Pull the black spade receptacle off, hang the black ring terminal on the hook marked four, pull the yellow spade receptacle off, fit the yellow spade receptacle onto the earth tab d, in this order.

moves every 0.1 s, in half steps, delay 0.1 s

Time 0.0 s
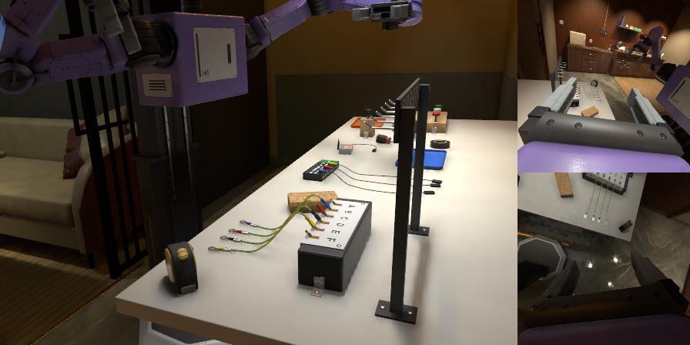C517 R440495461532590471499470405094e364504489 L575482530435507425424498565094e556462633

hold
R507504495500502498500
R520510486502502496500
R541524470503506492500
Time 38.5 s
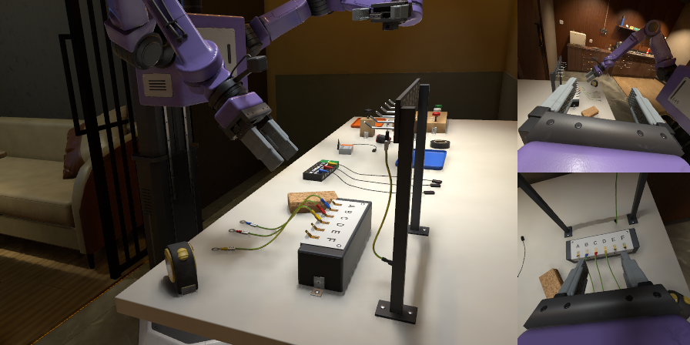C517 R514546423563572472459501409060e435443472 L575482530435507425424498565094e556462633

done
